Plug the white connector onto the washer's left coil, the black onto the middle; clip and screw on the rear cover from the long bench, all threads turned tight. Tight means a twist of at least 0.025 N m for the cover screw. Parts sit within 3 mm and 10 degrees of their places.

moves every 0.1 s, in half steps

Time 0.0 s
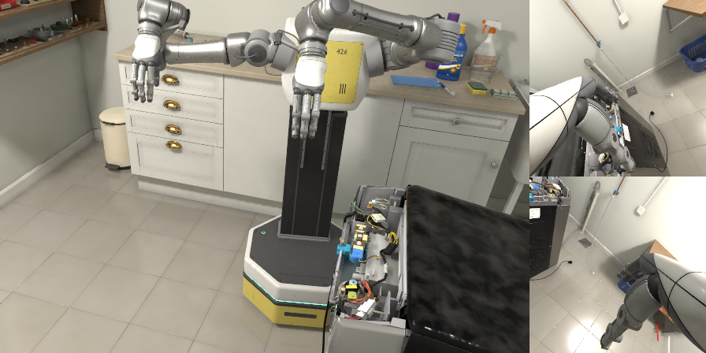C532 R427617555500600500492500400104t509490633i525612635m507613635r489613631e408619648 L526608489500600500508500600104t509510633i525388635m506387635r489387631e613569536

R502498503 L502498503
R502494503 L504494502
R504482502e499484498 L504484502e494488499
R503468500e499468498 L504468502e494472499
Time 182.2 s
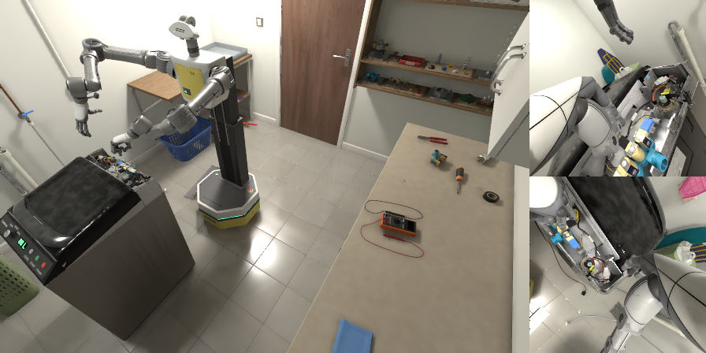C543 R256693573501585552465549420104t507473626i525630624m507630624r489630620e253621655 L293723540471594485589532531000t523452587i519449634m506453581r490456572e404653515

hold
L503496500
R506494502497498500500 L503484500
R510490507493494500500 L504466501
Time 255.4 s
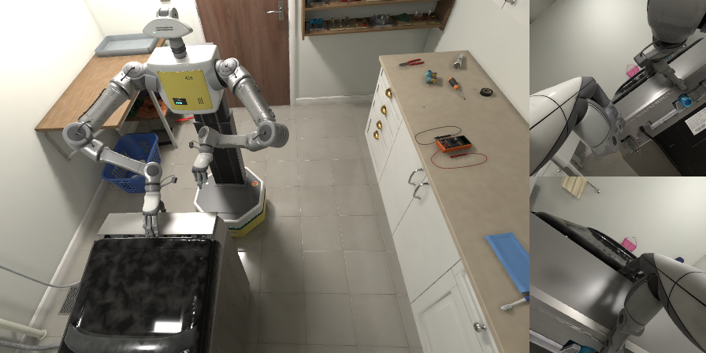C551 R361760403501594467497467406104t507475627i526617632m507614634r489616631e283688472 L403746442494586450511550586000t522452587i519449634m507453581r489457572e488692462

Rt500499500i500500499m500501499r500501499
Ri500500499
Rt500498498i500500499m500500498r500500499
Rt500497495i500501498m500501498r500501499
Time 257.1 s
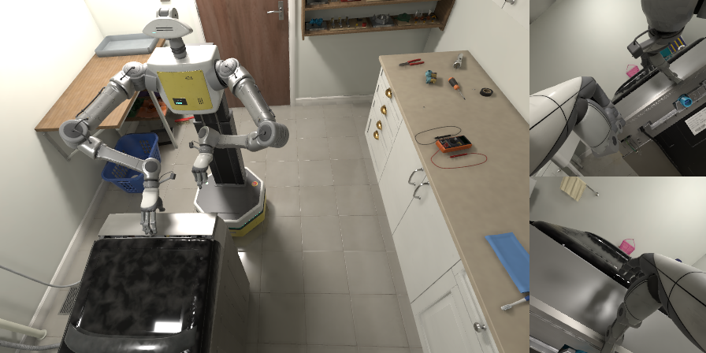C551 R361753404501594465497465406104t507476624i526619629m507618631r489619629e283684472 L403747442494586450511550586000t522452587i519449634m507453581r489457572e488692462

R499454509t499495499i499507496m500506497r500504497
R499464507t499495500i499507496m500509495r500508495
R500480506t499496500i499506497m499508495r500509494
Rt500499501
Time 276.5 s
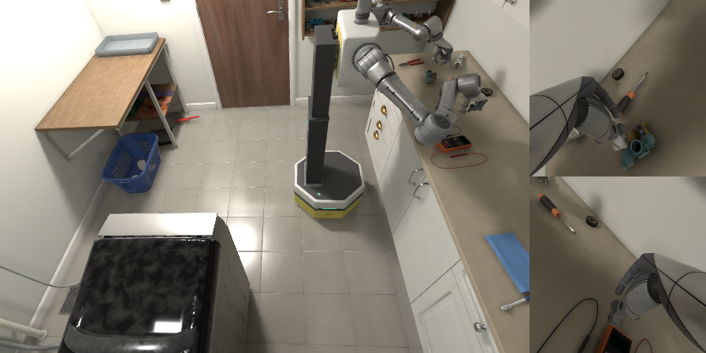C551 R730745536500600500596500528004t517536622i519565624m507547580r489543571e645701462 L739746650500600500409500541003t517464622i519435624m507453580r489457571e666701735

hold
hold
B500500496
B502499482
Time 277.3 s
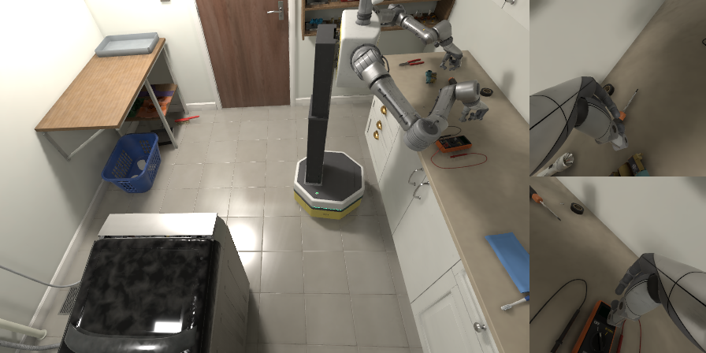C551 R722746517500600500599500516004t517536622i519565624m507547580r489543571e630701455 L745746630500600500415500552003t517464622i519435624m507453580r489457571e683701723

B501499486
hold
hold
hold
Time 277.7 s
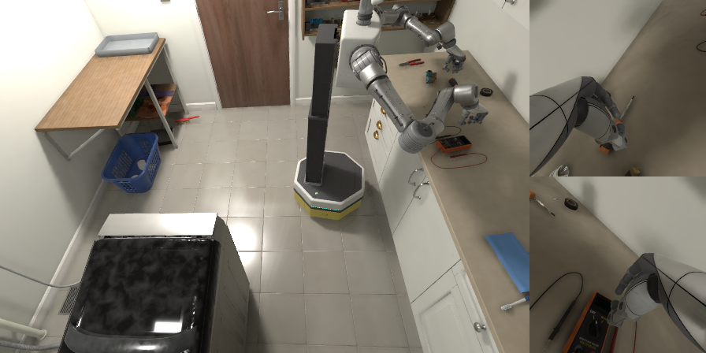C551 R720745514500600500599500513004t517536622i519565624m507547580r489543571e627701453 L746745626500600500416500554003t517464622i519435624m507453580r489457571e686701721

hold
hold
hold
hold
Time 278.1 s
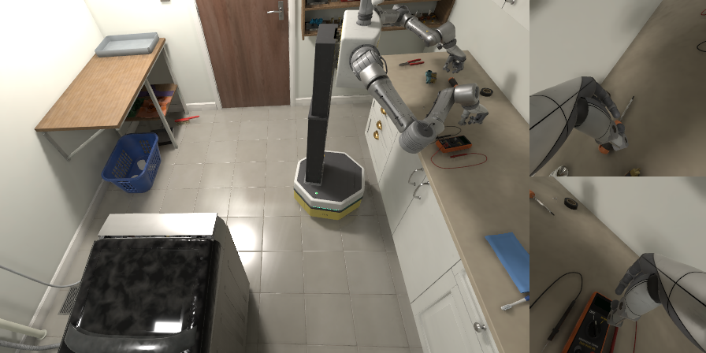C551 R720746514500600500599500513004t517536622i519565624m507547580r489543571e627701454 L746746626500600500416500554003t517464622i519435624m507453580r489457571e686701721

hold
hold
L503500501499494498500t500501500i500499500
L509502501497488499500t499503500i499497500
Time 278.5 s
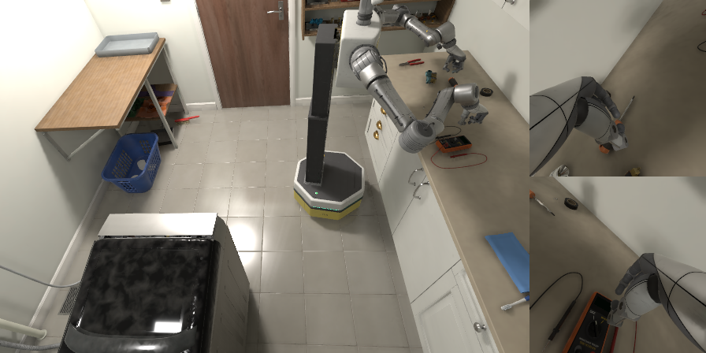C551 R720745514500600500599500513004t517536622i519565624m507547580r489543571e627701454 L746745626500600500415500553004t517464622i519435624m507453580r489457571e686701720

L515506500495478498500
L520508501492470497500
L524510501492464497500
L527510502492462497500
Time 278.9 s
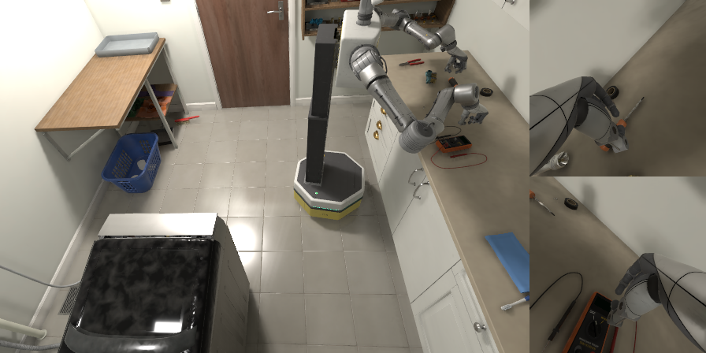C551 R720745514500600500599500513004t517536622i519565624m507547580r489543571e627701454 L751747626502600495406504535008t517467623i518432624m507453580r489457571e686707718

L526512500492462497500
L526512500491464495500
L524510501491464495500
L524510501492464497500
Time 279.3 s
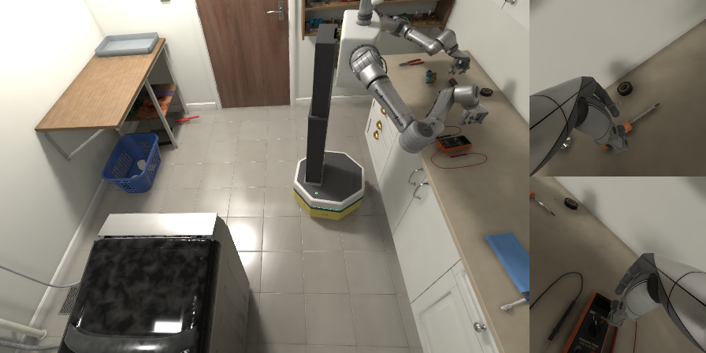C551 R720745514500600500599500513004t517536622i519565624m507547580r489543571e627701454 L757750626507599490401507508008t517467623i518432624m507453580r489457571e687715712

L524510501492464497500
L526510500492462497500e511526463
L526512500492462497500
L526510500491462495500
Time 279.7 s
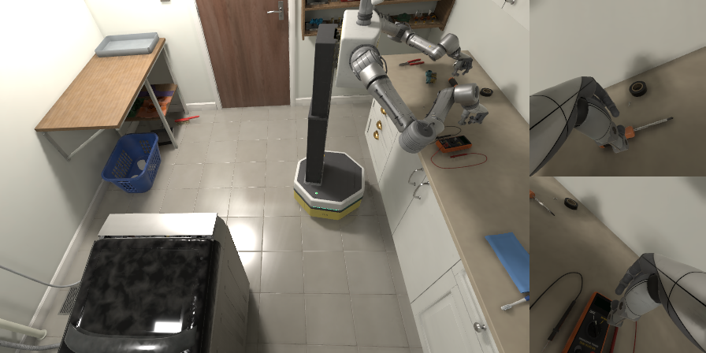C551 R720745514500600500599500513004t517536622i519565624m507547580r489543571e627701454 L763752626512598486402509480008t517467623i518432624m507453580r489457571e688721705

L524510501491462495500
L524510501492462497500
L526510500492462497500
L526510500494464496500
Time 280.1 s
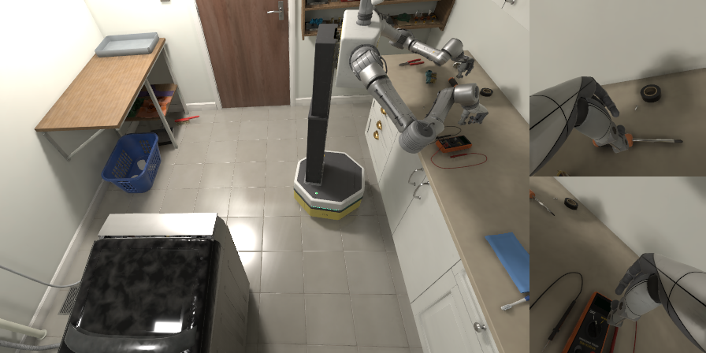C551 R720745514500600500599500513004t517536622i519565624m507547580r489543571e627701454 L769755626518597484412509453008t517467623i518432624m507453580r489457571e690727696

L526512500494464496500e514514454
L526512500491462495500e515512451
L526510500491462495500
L524510501492462497500
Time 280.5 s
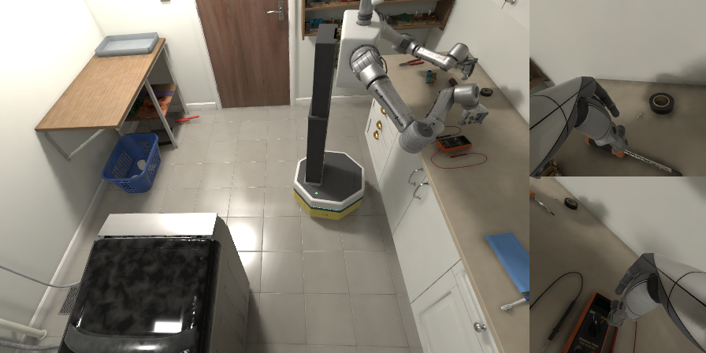C551 R720745514500600500599500513004t517536622i519565624m507547580r489543571e627701453 L776758626525595484428507431008t517467623i518432624m507453580r489457571e692730687

L524510501492464497500
L525510499492464497500
L525510499492464497500
L524510501492464497500
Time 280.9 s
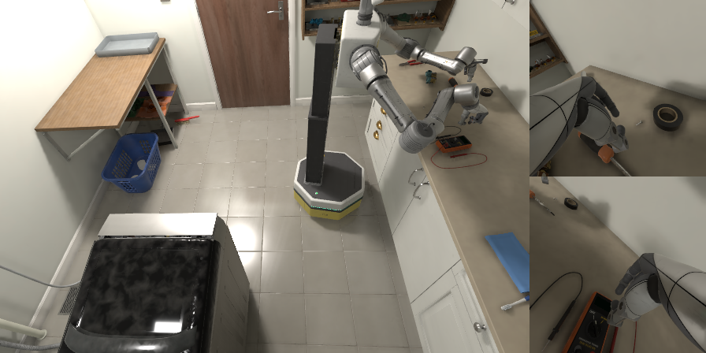C551 R720745514500600500599500513004t517536622i519565624m507547580r489543571e627701453 L782760626531594486449504414008t517467623i518432624m507453580r489457571e694732675

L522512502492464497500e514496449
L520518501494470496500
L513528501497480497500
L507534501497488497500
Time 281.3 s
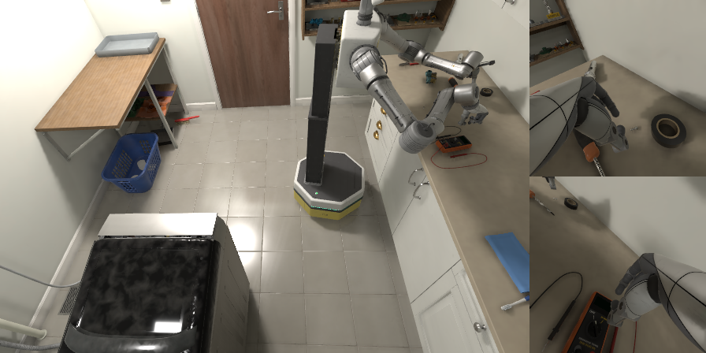C551 R720745514500600500599500513004t517536622i519565624m507547580r489543571e627701453 L786765626536593489469500405008t517467623i518432624m507453580r489457571e696732667

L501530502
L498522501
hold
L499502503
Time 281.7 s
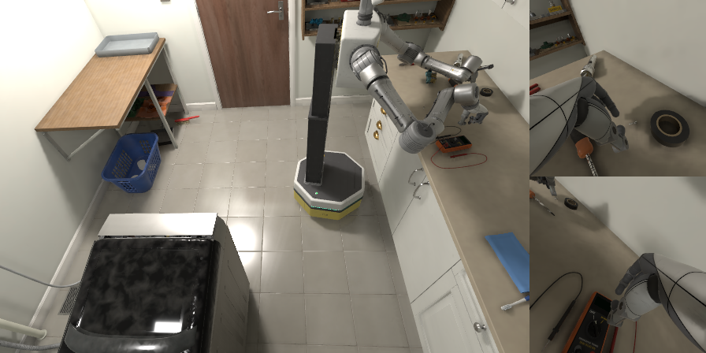C551 R720745514500600500599500513004t517536622i519565624m507547580r489543571e627701453 L787770626537592489471500404008t517467623i518432624m507453580r489457571e695734665

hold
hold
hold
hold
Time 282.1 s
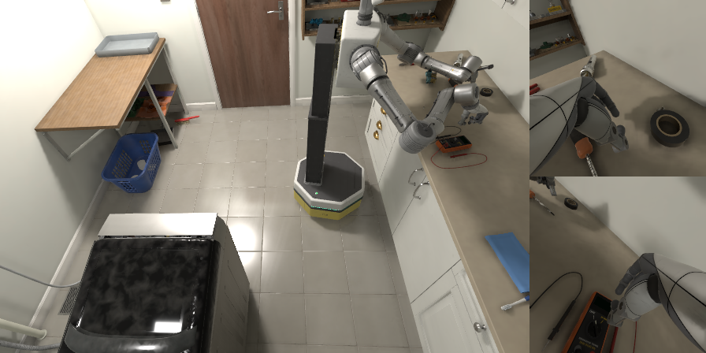C551 R720745514500600500599500513004t517536622i519565624m507547580r489543571e627701453 L787770626537592489471500404008t517467623i518432624m507453580r489457571e695734665

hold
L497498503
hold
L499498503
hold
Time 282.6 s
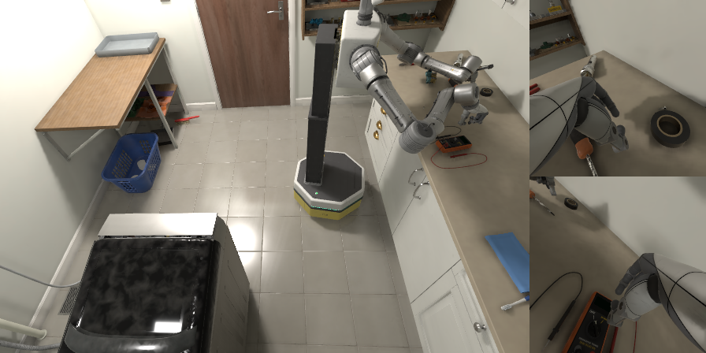C551 R720745514500600500599500513004t517536622i519565624m507547580r489543571e627701453 L787770626537592489471500404008t517467623i518432624m507453580r489457571e695734665

hold
L510498487500508500500
L523496471500518500500
L532496457500524500500
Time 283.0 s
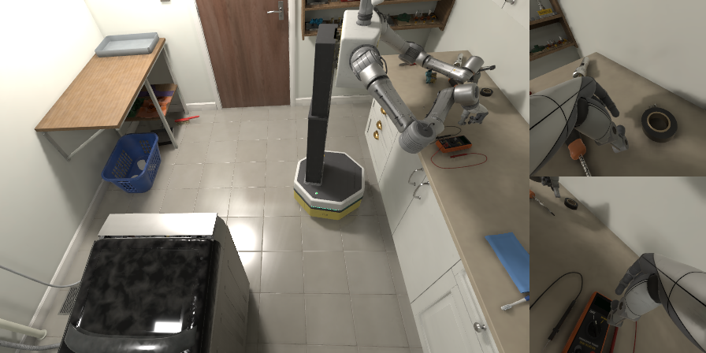C551 R720745514500600500599500513004t517536622i519565624m507547580r489543571e627701453 L791770622535592486463500407008t517467623i518432624m507453580r489457571e696733664

L536498451500528500500
L539496448500530500500e524470473
L538496450500530500500
L529502465500524500500
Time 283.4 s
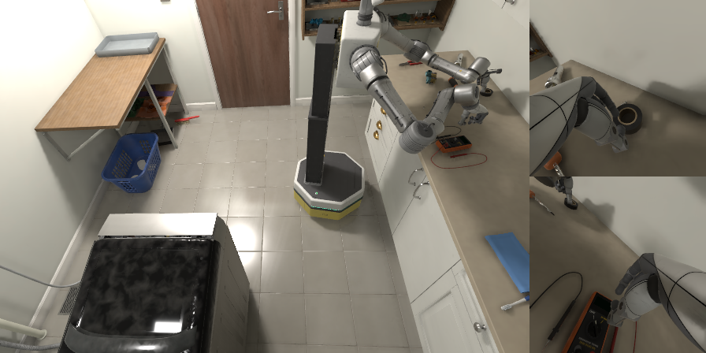C551 R720745514500600500599500513004t517536622i519565624m507547580r489543571e627701453 L799770611531593480445500416008t517467623i518432624m507453580r489457571e701727659

L519510477499516498500
L507518491
L501520497
L496520500
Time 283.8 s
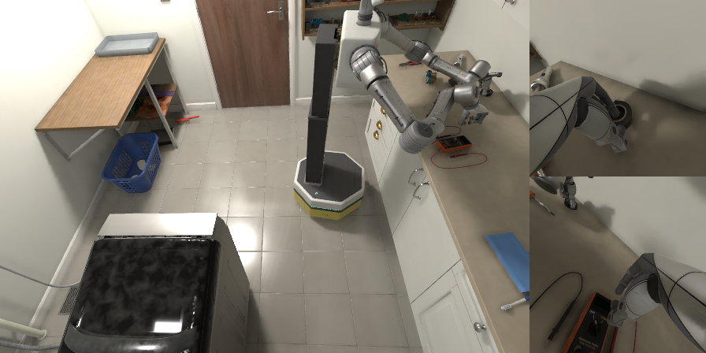C551 R720745514500600500599500513004t517536622i519565624m507547580r489543571e627701453 L801774608531593478441501419008t517467623i518432624m507453580r489457571e701727656

L496514500
L491506495
L487500490
L483498485
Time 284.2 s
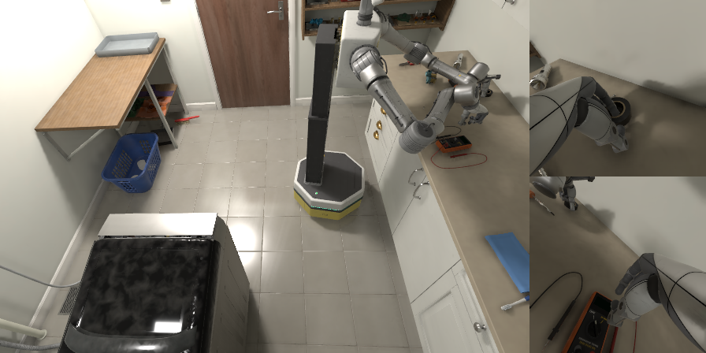C551 R720745514500600500599500513004t517536622i519565624m507547580r489543571e627701453 L799775607531593478441500419008t517467623i518432624m507453580r489457571e700728655

L485498484
L485498484
L485498484
L487498488
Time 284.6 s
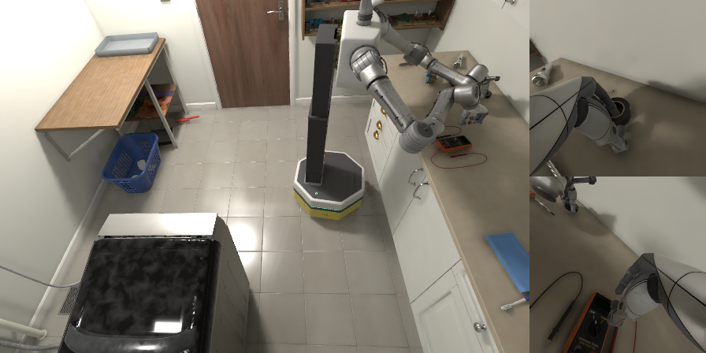C551 R720745514500600500599500513004t517536622i519565624m507547580r489543571e627701453 L796775603531593478441501419008t517467623i518432624m507453580r489457571e699730653

L491494493
L496484500
L500474504
L504470511e511482506
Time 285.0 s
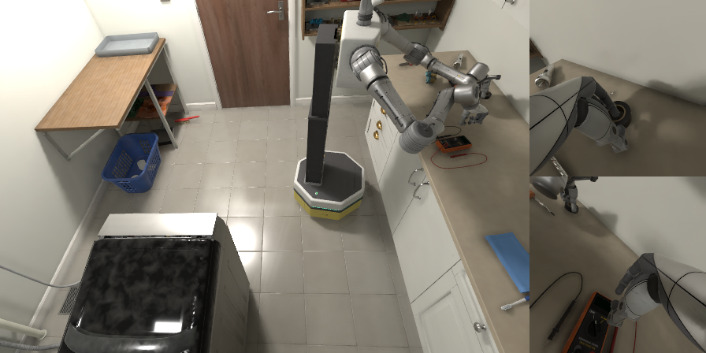C551 R720745514500600500599500513004t517536622i519565624m507547580r489543571e627701453 L796772602531593478441501419008t517467623i518432624m507453580r489457571e699729653

L508476520
L512486534
L517496547
L519500553
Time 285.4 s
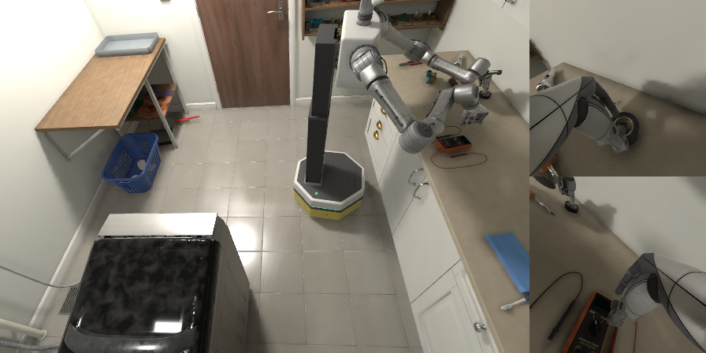C551 R720745514500600500599500513004t517536622i519565624m507547580r489543571e627701453 L799770610531593478441500419008t517467623i518432624m507453580r489457571e701727658

L520500555
L519500553
L519500553500500500500
L520500550e506486521
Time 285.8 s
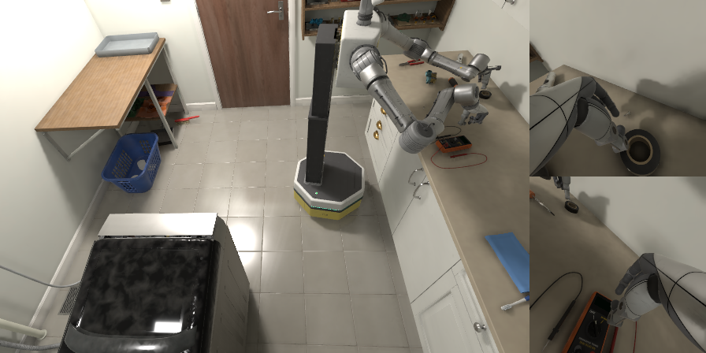C551 R720745514500600500599500513004t517536622i519565624m507547580r489543571e627701453 L804770621530593478441500419008t517467623i518432624m507453580r489457571e701727663

L517502547
L512506534
L506512519
hold
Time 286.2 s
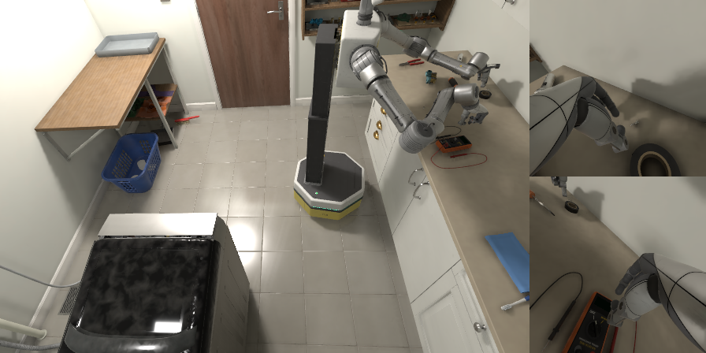C551 R720745514500600500599500513004t517536622i519565624m507547580r489543571e627701453 L807772627530593478441500419008t517467623i518432624m507453580r489457571e701725667

hold
L496498501
hold
L498500501
L506504493
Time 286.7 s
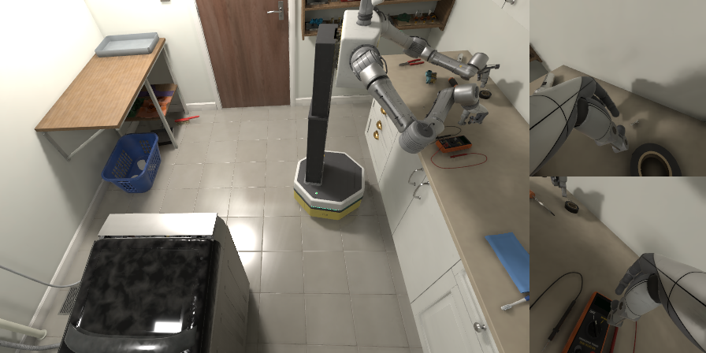C551 R720745514500600500599500513004t517536622i519565624m507547580r489543571e627701453 L807773626531593478441500419008t517467623i518432624m507453580r489457571e701726667

L514508486498502501500
L517512483
L516516485499502498500
L510514492
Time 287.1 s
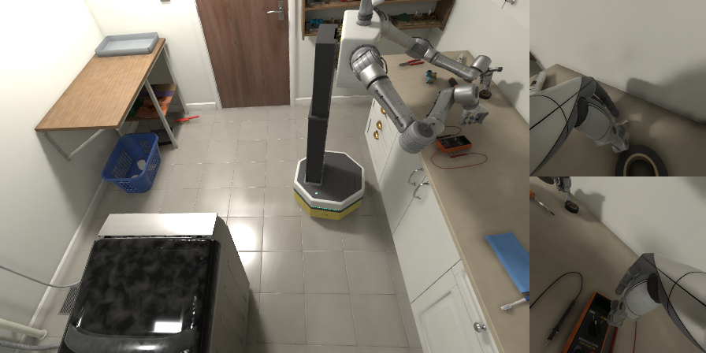C551 R720745514500600500599500513004t517536622i519565624m507547580r489543571e627701453 L811776623530592477440500420008t517467623i518432624m507453580r489457571e702724661

L501512497
L497510503
L497508503
hold
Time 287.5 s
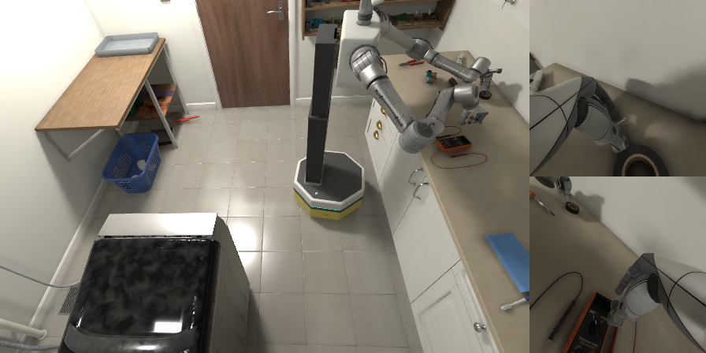C551 R720745514500600500599500513004t517536622i519565624m507547580r489543571e627701453 L811778622531592477440500420008t517467622i518432623m507453580r489457571e702725659

hold
hold
L497500503
L497498503
hold
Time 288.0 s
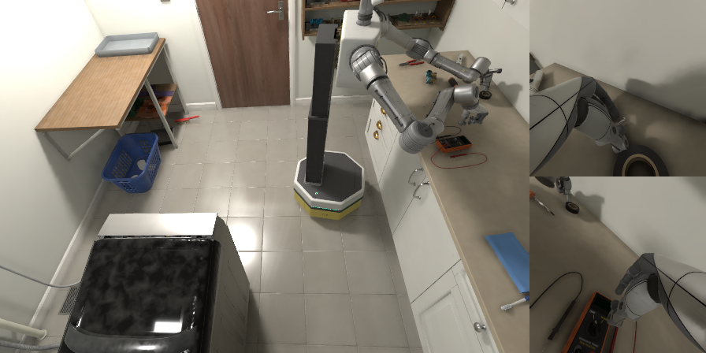C551 R720746514500600500599500513004t517536622i519565624m507547580r489543571e627701453 L811778623531592477440500420008t517467622i518432623m507453580r489457571e702725659

hold
Lt500498500i500501500
Lt501495500i501505500
hold
L498498501t501495500i501505500
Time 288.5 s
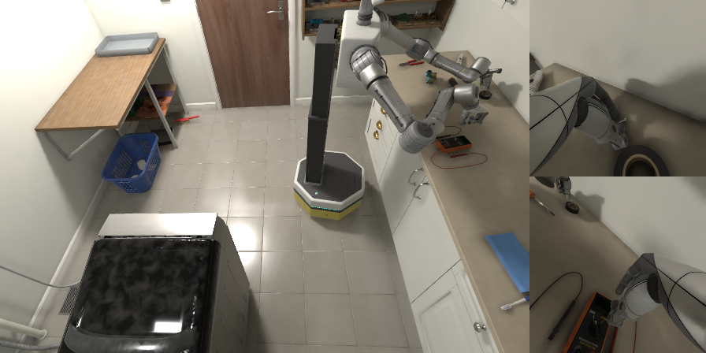C551 R720745514500600500599500513004t517536622i519565624m507547580r489543571e627701453 L811778623531592477440500420001t518462622i519436624m507453580r489457571e702725659

Lt501495500i500505500
Lt501495500
Lt501495500i500505500
Lt501495500i501505500
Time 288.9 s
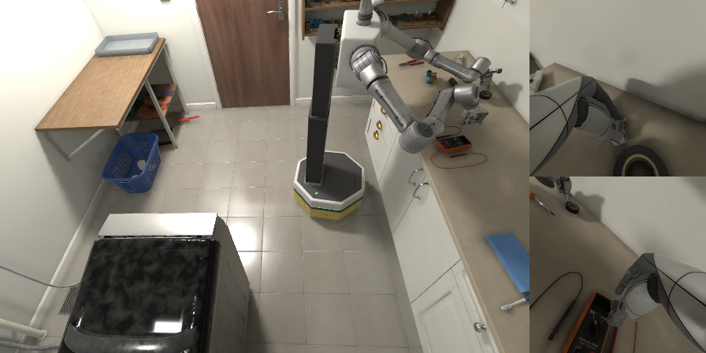C551 R720745514500600500599500513004t517536622i519565624m507547580r489543571e627701453 L811778623531592477440500420000t518457622i519441624m507453580r489457571e702725659

Lt500499500i500502500
Lt500497499i500503499r500500499
Lt501494498i501506497m500500497r500500497
Lt501494498i501505497
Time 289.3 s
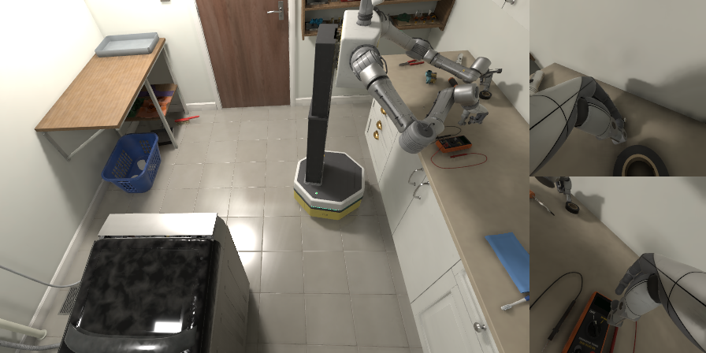C551 R720745514500600500599500513004t517536622i519565624m507547580r489543571e627701453 L811778623531592477440500420000t519455622i519442624m507453578r489457570e702725659

Lt501496499i501504498m500500496r500500497
Lm500500497r500500497
Lm500500497r500500497
L496496501m500500497r500499497
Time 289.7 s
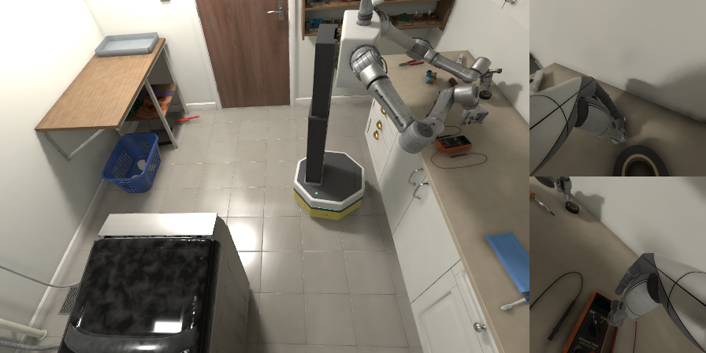C551 R720745514500600500599500513004t517536622i519565624m507547580r489543571e627701453 L811778622531592477440500420000t519455623i520442624m507453574r489457566e702725659

L496494501
L497492503m500499498
L499488503t500496498r500499499
L499484503t500495498
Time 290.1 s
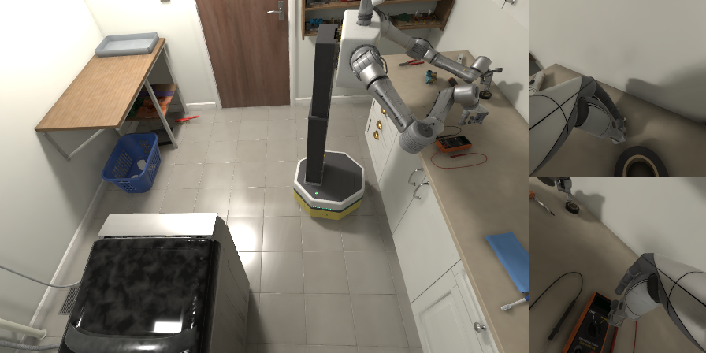C551 R720745514500600500599500513004t517536622i519565624m507547580r489543571e627701453 L811776623531592477440500420000t519455622i520442624m507452572r489455564e702724659

L498482501m500500499r500499499
L496486501i501505498
L497490503m500500499r500500499
L497496503m500500499
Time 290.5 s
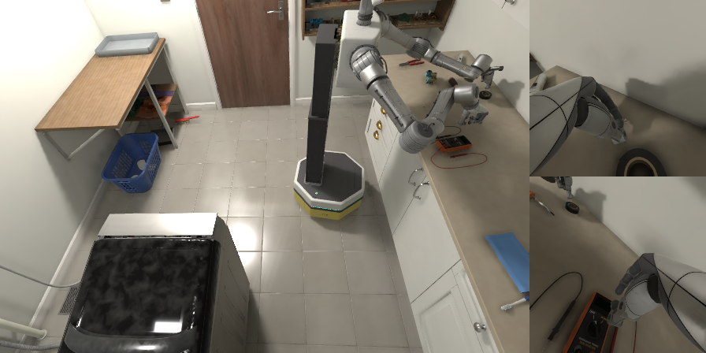C551 R720745514500600500599500513004t517536622i519565624m507547580r489543571e627701453 L811774623531592477440500420000t519455622i520443624m507452571r489455563e703724660

Lr500500499
Lt500494498i500505497m500500499
L496496501i500506497r500499499
L488484498500502500500m500499499r500499499
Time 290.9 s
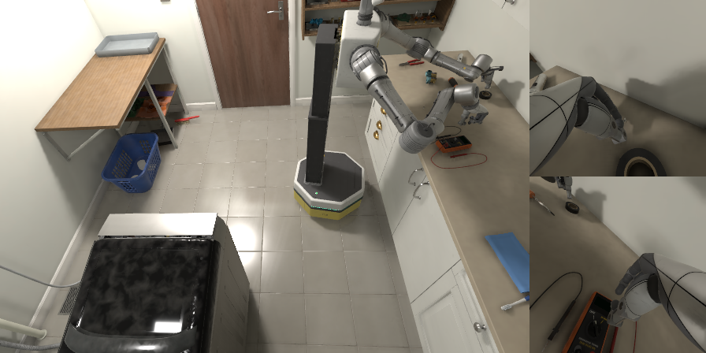C551 R720745514500600500599500513004t517536622i519565624m507547580r489543571e627701453 L810773622531592477440500420000t519455623i519443624m507452570r489454562e703724660

L480470493500506500500i501506497m500499499
L468460485500510500500t501493497m500499498r500500499
L458458480501516502500t501492497i502507497r500500499e497498536
L442470474501524502500t501492496i502508496
